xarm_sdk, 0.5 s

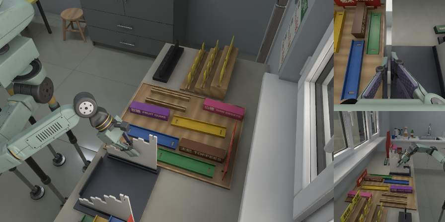R 699 -112 119, 58 -2 -81, -4 -100 0, 4. Base. Camera 954 -521 897, -20 61 -76, 95 30 0
arm.set_servo_cartesian([698.9, -111.8, 119.0, -179.7, -35.7, -2.3])
arm.set_gripper_position(31)
base.move(0.0, 0.0, 0.0)

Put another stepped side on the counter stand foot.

arm.set_servo_cartesian([699.3, -114.0, 114.9, -179.6, -35.8, -2.4])
arm.set_gripper_position(0)
